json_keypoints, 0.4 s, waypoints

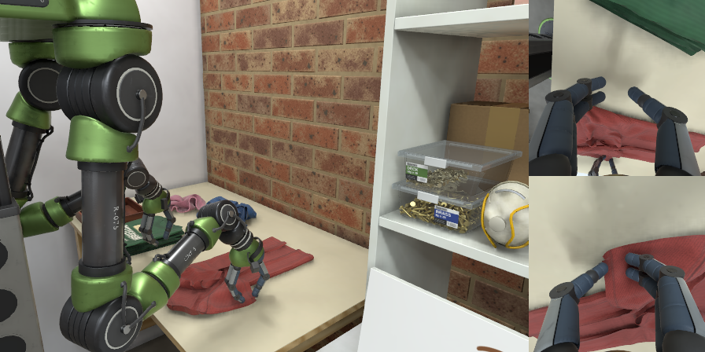R 400 -140 19, 0 0 -100, -96 28 0, 23, tips 0 -21 145, 12 20 147, -12 19 146. L 315 195 83, 0 1 -100, 96 26 1, 31, tips 0 25 145, 12 -23 147, -12 -23 146. Base. Camera -131 -867 587, 61 75 -27, 78 -63 0
{"right": {"points": [399.6, -139.8, 138.6, 421.0, -145.6, 18.6, 379.3, -133.7, 18.5], "thumb": [0.0, -20.9, 145.4], "index": [11.5, 19.8, 146.6], "middle": [-11.5, 19.5, 146.3]}, "left": {"points": [314.8, 194.1, 202.9, 339.8, 201.7, 83.1, 290.9, 188.3, 82.8], "thumb": [0.0, 24.5, 145.2], "index": [11.5, -23.4, 146.5], "middle": [-11.5, -23.3, 146.3]}, "base": [0.0, 0.0, 0.000]}

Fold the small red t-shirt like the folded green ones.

{"right": {"points": [400.2, -140.1, 134.6, 420.9, -145.7, 14.5, 379.1, -133.7, 14.7], "thumb": [0.0, -21.0, 145.8], "index": [11.5, 19.7, 146.6], "middle": [-11.5, 19.8, 146.4]}, "left": {"points": [314.9, 194.0, 203.0, 339.9, 201.8, 83.1, 290.7, 188.0, 82.8], "thumb": [0.0, 24.4, 145.2], "index": [11.5, -23.6, 146.3], "middle": [-11.5, -24.0, 146.7]}, "base": [0.3, 1.0, 0.000]}
